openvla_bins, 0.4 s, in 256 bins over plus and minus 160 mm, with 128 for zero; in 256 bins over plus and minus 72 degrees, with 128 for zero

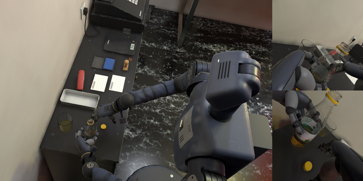R -173 170 1371, -13 59 80, -99 -5 -13, 96, tips 15 -11 123, 21 105 124, 4 105 126, -13 106 122, -28 104 103. L -233 210 1286, 31 -46 83, 91 39 -12, 52, tips 15 -12 124, 24 -78 125, 6 -79 125, -10 -43 56, -22 -42 51. Camera 1281, 14 -59 -80

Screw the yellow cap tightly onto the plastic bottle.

128 128 128 128 128 128 255 128 127 128 130 128 128 129 129 128 130 76 94 134 78 112 128 128 128 128 128 128 98 128 128 128 128 128 128 128 128 128 128 128 128 128 128 128
